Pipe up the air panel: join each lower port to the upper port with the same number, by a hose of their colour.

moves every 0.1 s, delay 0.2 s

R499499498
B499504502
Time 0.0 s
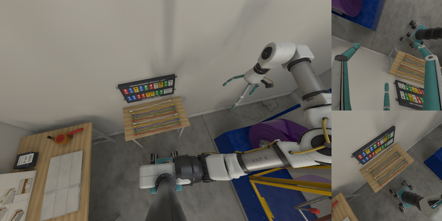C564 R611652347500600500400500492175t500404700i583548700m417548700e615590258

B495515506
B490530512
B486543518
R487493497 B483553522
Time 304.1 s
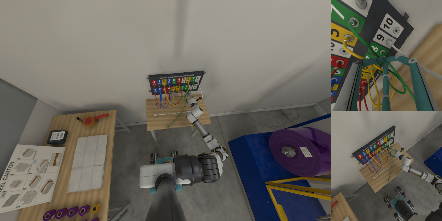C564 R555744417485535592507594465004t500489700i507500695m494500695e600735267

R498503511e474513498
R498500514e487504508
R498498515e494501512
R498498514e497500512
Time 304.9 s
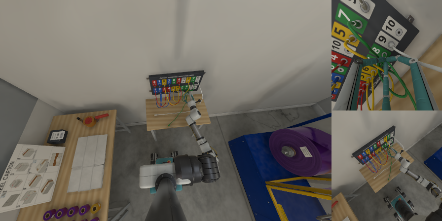C564 R556745421484518597506598483003t500489700i507501695m494501695e586743263

Rt500504500
hold
Rt500505500
Rt500506499
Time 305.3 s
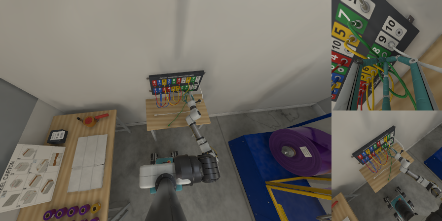C563 R556745421484517597506598483003t500490700i507501695m494501695e586744263

R498499506
R499499500t500506498
R500499495t500504499
R500499494t500502499
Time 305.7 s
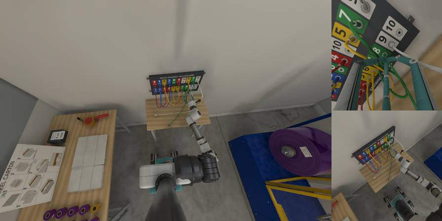C563 R556745421484517597506598483002t500491700i507502695m494502695e586744263

R500499494t500501499
hold
hold
hold
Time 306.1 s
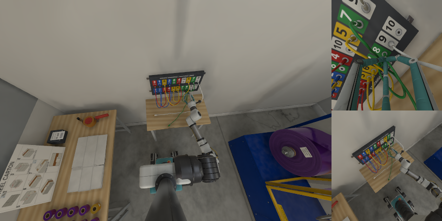C564 R556745418484517597506598483003t500489700i507500695m495499695e587744260

Rt500494499i504508503m494508503
Ri506509504m492510504
Ri507509503m492509504
Rm494507503
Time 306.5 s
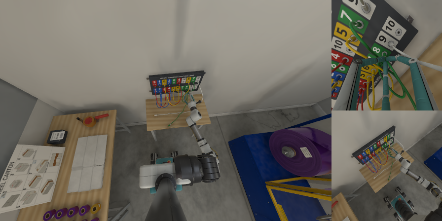C564 R556745417484517597506598483008t500487699i509502697m492501696e587743259

Rm495504502
hold
hold
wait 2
R499481494t500499501i500500501
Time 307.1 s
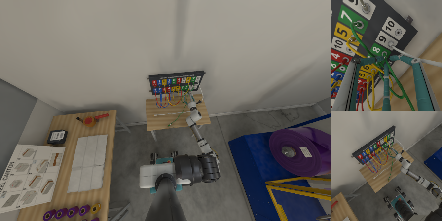C564 R556745417484517597506598483019t500484699i515508699m487506699e587744259

R500462488e524489499
R501440483m497503501e536481501
R502431477e542476501
R503439462500499500500t500497501e543475486
R505457445499497500500e542476465
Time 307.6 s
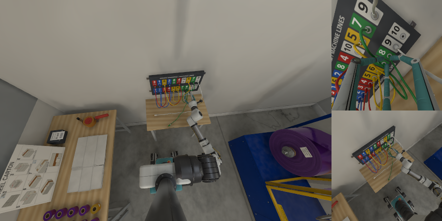C564 R557733413485517597505598483021t500485699i515509700m485510700e596739259

R507479431499494499500t500498500m500499500
R509492426499491497500m500499500
R508502428499488496500m501499500
R506507433498485495500
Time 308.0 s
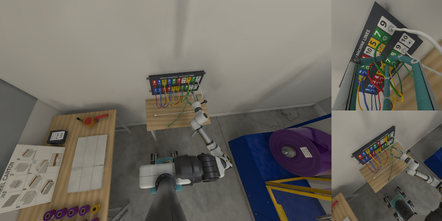C564 R558720399482518597506598483023t500482700i515509700m484510700e606733250

R501512442497480493500t500501500
R494517450497475491500
R482526459500471489500
R473533466504469489500
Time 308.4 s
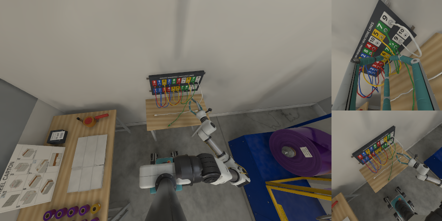C564 R560722377468522592514597482022t500482700i515509700m485509700e621717229

R468537476508468489500
R468535485510468490500
R471530493509468491500e516478549
R476524497507468492500e517472559
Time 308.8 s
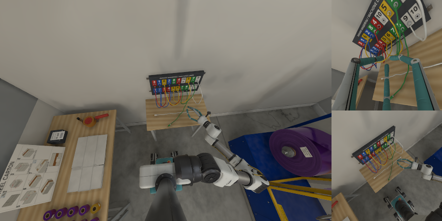C564 R551732364443525578531595492022t500483700i515509700m485509700e632699228

R482518499504472492500e515468559
R487513500502476493500
R490510500500480493500
R491508500499481494500
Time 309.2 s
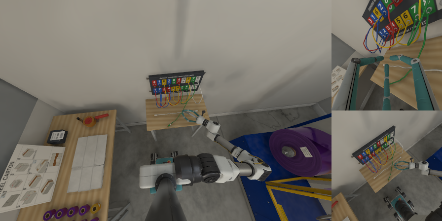C564 R540742361421525556539591513022t500483700i515509700m485509700e636692244

R491508500497482493500
R490508500496481493500
R489509501495480491500
R487509501495479490500
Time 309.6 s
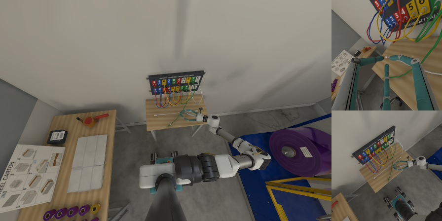C564 R537746360412531537541589522022t500483700i515509700m485509700e637688258

R486511501493477488500
R483513501491475485500
R481516501489473482500
R478519501487473479500
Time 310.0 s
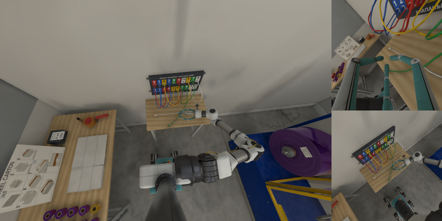C564 R533750358410541514544586527022t500483700i515509700m485509700e633691270

R475527498487473477500
R471535495488475477500
R471543491492479482500
R474544489495485489500
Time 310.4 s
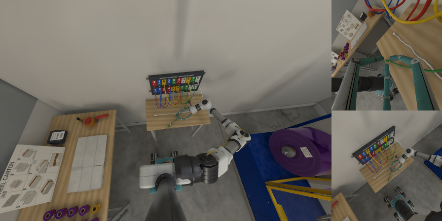C564 R527758356421559482552580530022t500483700i515509700m485509700e622696290

R482533490
R490519493
R496507497500499499500
hold
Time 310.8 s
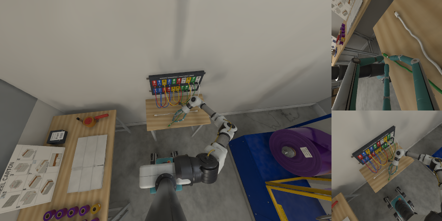C564 R520772352437568462558574535022t500483700i515509700m485509700e609701304

hold
hold
hold
hold
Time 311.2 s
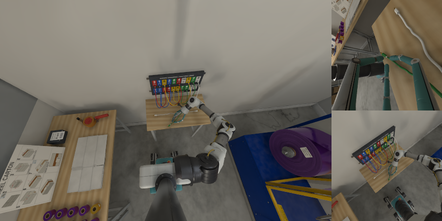C564 R520775352438568461558573535022t500483700i515509700m485509700e608702304

hold
R494504494
R489509490500501500500
R486515487
R486517489500502500500
R490519492
R495519495
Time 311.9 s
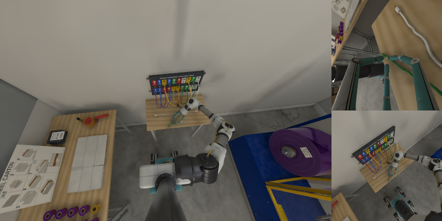C564 R517777350437568462558573535022t500483700i515509700m485509700e607704303

R498513498
hold
hold
hold
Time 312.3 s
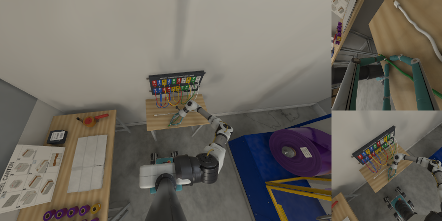C564 R515783348437568462558574534020t500483700i514507699m485507699e606706303

R499501498t500508500i486494497m512495499
Ri474488489m526488489
hold
Rt500503500
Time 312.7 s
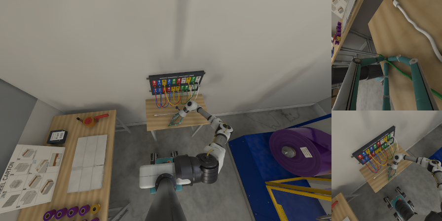C564 R515784348437568462559573534007t500488700i507503698m491503699e605707303

Rt500505499
Rt500507499
Rt500508498
Rt500510497
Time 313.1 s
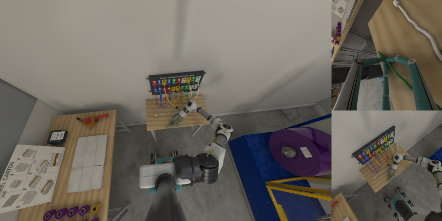C564 R515784348437568462559574534004t500489700i506500697m492500697e605707303

Rt500511497
Rt500512496
hold
Rt500512495
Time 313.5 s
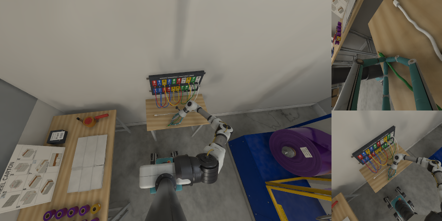C564 R515784348437568462558574534003t500491700i506501697m492501697e605707303

Rt500513495
Rt500513494
hold
hold
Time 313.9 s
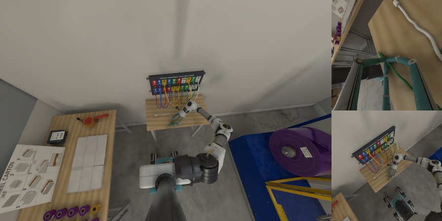C564 R515784348437568462558574534003t500491700i506502697m492502697e605707303

R501488501t500512496
R503478503t500511497e508487502
R505468505t500511498
R506468505t500504500
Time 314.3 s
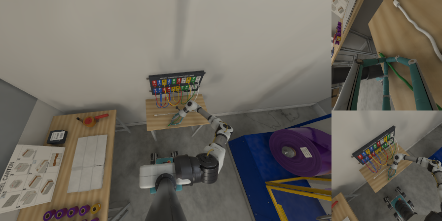C564 R515782348437568462559573534002t500492699i506502697m492502697e606707303

R504476503t500501500
R502486501t500499500
Rt500499500
hold
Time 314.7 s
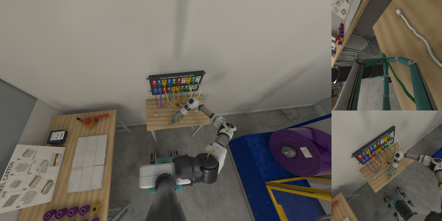C564 R517774350437568463559573534002t500492699i506502697m492501697e609702304

hold
hold
R501496498501508501500
R502493497502516503500
R505490495503524504500
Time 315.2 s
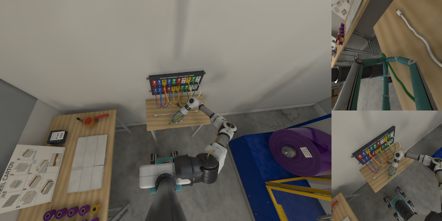C564 R517773350437568463559573534002t500491699i506501697m492500697e609701304

R505486494503529505500
R505482495504530506500
R504479496504530506500
R504476497505528506500
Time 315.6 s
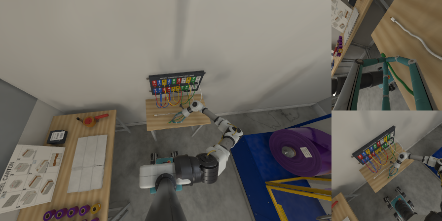C564 R518770350428566479562575523002t500491699i506501697m492500697e618699293

R503473497506527505500
R502472498507525505500
R502472498508524505500m519494491
R501473499509523506500
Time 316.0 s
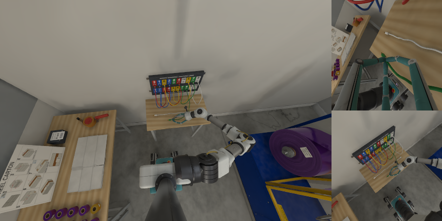C564 R519763351422562508562578506002t500491699i506501697m492500697e629693279

R501474499510522506500
R500475499510521506500
R500476499510520506500
R499477499511519507500
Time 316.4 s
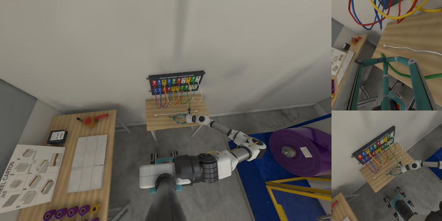C564 R520754353424555534558581497002t500491699i506501697m492500697e635685270

R498478499512519507500
R496478499513519508500e501512482
R495477500514520509500
R495477500515520510500
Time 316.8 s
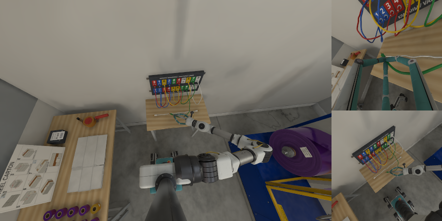C564 R522747355430545556551586495002t500491699i506501697m492500697e638681265

R496477500516520510500
R497476500517521511500
R497475500518522512500
R498473501519523513500
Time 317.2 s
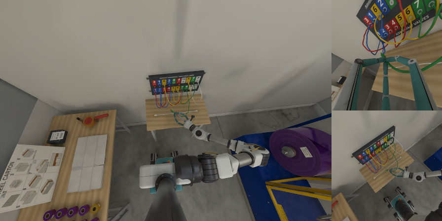C564 R522739356442528576542591499002t500491699i506501697m492500697e637688261

R498469503521525514500
R498461506521527514500
R498454509518529515500
R499449511510525512500
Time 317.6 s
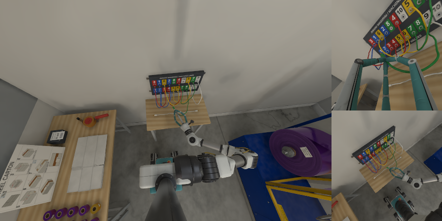C564 R523729358461503592530595510002t500491699i506501697m492500697e629705257

R501449513500520510500e458542507
R502454514492513507500e469526513
R502462515486508505500e475518518
R501469515484504504500e478513522
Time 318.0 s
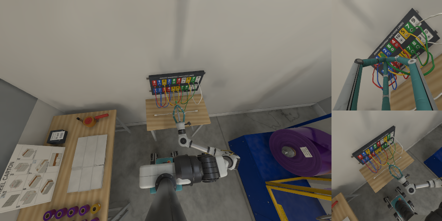C564 R525712362490486598520597516002t500491699i506501697m492500697e614726257

R499474515483502504500e479510527
R498480517483501504500e480506532
R498485519483500504500
R498493520483498504500
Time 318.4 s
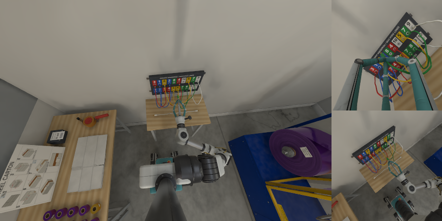C564 R527702368498502600514599499002t500491699i506501697m492500697e605732264

R497498521483496504500
R498503522483495504500
R497505524484494504500
R496510531484495504500
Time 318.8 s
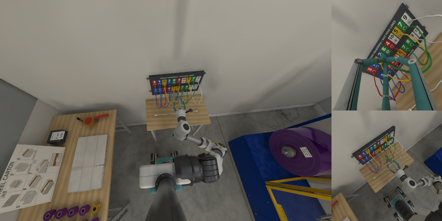C564 R526701376495523597509597477002t500491699i506501697m492500697e600731277

R495515541486496504500
R493521554490498503500e490494524
R491525563495500502500
R491525560
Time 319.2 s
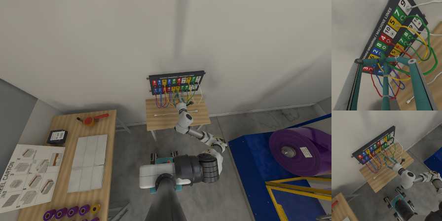C564 R525705384489537592507593463002t500491699i506501697m492500697e600727284

R492521551
R495513533
R497507517
hold
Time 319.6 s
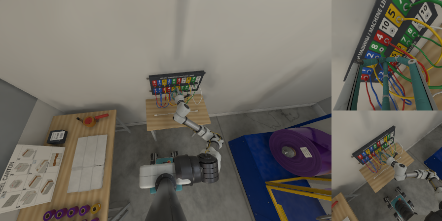C564 R523713404488542590505591459002t500491699i506501697m492500697e594727291

hold
hold
hold
hold
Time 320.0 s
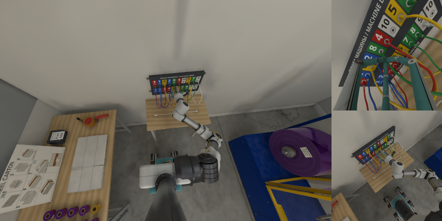C564 R522715408488541590505591459002t500491699i506501697m492500697e593727293

hold
hold
R501498502
R503498504
R503499505
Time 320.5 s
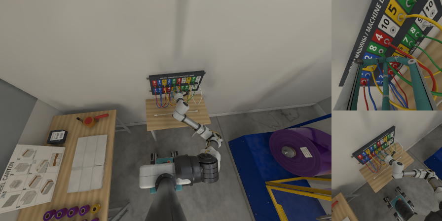C564 R522715408488541590505591459002t500491699i506501697m492500697e593727293

R500500504
R498501503
R496501504
R497500505
